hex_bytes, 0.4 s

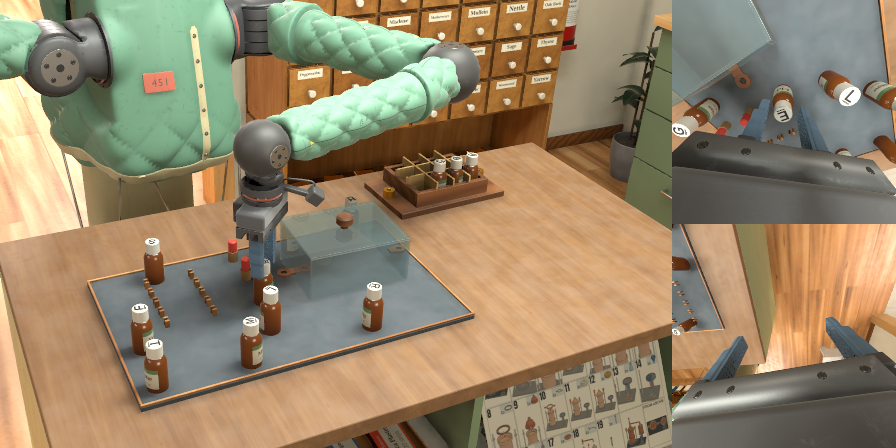R -577 577 1053, 0 100 0, -83 0 -56, 110. L -93 774 1213, 0 100 0, -30 0 -95, 40. Base. Camera 861, 2 50 87, 100 -4 0

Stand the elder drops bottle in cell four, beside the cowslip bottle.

800800800800800800000804804808800800800FFF800800800
